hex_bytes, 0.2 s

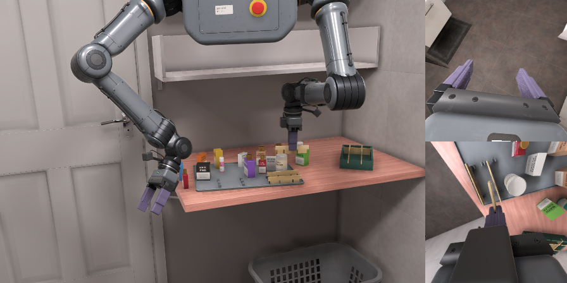R 284 406 1415, -1 100 1, 1 -1 100, 3. L -211 483 1079, -42 74 -53, -55 26 80, 94. Base. Camera 536, -1 25 97, 100 4 0

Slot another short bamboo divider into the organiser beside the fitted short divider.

5F992780380F7ED895FFF800800800800800800000800800800
